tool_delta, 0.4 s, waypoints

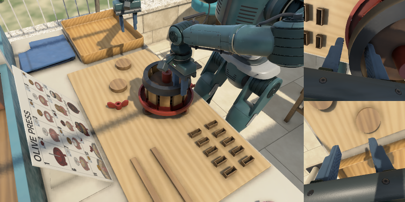R -109 473 929, 0 100 0, -94 0 -35, 47. L 94 530 580, 5 100 -8, -50 9 86, 36. Base. Camera 694, -1 71 70, 100 1 0

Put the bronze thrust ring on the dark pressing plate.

R513496503500500503509 L500499488 B500500500
